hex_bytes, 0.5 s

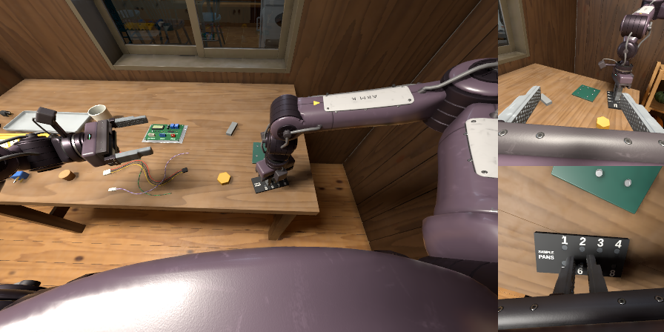R 80 522 280, 0 100 0, 91 0 42, 16. L -275 321 310, 91 11 40, 40 2 -92, 110. Camera 545, 0 84 55, 100 0 0

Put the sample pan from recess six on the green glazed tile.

7FC7FE81F800800800EE7800800800800800800000
